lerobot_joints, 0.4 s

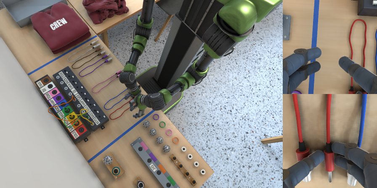R joints -34 -3 93 37 -76 113, 358 46 767, -6 -2 -100, 13 -99 1, 12, tips 0 -17 145, 12 11 146, -12 14 146. L joints 0 -12 121 39 -88 85, 462 157 899, 40 2 -92, -3 -100 -3, 26, tips 0 22 146, 12 -21 147, -12 -21 146. Torso joints 664. Base. Camera 696 355 2020, -29 -22 -93, -77 63 9
{"right_j1.pos": -33.9, "right_j2.pos": -2.9, "right_j3.pos": 92.7, "right_j4.pos": 37.2, "right_j5.pos": -75.8, "right_j6.pos": 113.1, "right_grip.pos": 9, "right_thumb_x.pos": 0.0, "right_thumb_y.pos": -16.6, "right_thumb_z.pos": 145.1, "right_index_x.pos": 11.5, "right_index_y.pos": 10.9, "right_index_z.pos": 146.3, "right_middle_x.pos": -11.5, "right_middle_y.pos": 13.5, "right_middle_z.pos": 146.2, "left_j1.pos": 0.5, "left_j2.pos": -12.2, "left_j3.pos": 121.0, "left_j4.pos": 39.1, "left_j5.pos": -87.9, "left_j6.pos": 84.8, "left_grip.pos": 20, "left_thumb_x.pos": 0.0, "left_thumb_y.pos": 21.9, "left_thumb_z.pos": 145.6, "left_index_x.pos": 11.5, "left_index_y.pos": -20.9, "left_index_z.pos": 146.6, "left_middle_x.pos": -11.5, "left_middle_y.pos": -20.9, "left_middle_z.pos": 146.5, "t1.pos": 664.3, "forward.pos": 0.0, "left.pos": 0.0, "turn_left.pos": 0.0}

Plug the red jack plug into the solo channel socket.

{"right_j1.pos": -33.8, "right_j2.pos": -2.8, "right_j3.pos": 92.3, "right_j4.pos": 37.4, "right_j5.pos": -75.7, "right_j6.pos": 112.9, "right_grip.pos": 0, "right_thumb_x.pos": 0.0, "right_thumb_y.pos": 3.9, "right_thumb_z.pos": 135.4, "right_index_x.pos": 11.5, "right_index_y.pos": -4.8, "right_index_z.pos": 139.7, "right_middle_x.pos": -11.5, "right_middle_y.pos": -2.8, "right_middle_z.pos": 139.6, "left_j1.pos": 0.6, "left_j2.pos": -12.1, "left_j3.pos": 120.9, "left_j4.pos": 39.4, "left_j5.pos": -88.0, "left_j6.pos": 84.8, "left_grip.pos": 21, "left_thumb_x.pos": 0.0, "left_thumb_y.pos": 21.7, "left_thumb_z.pos": 145.5, "left_index_x.pos": 11.5, "left_index_y.pos": -21.0, "left_index_z.pos": 146.5, "left_middle_x.pos": -11.5, "left_middle_y.pos": -20.6, "left_middle_z.pos": 146.4, "t1.pos": 664.1, "forward.pos": 0.0, "left.pos": 0.1, "turn_left.pos": 0.0}
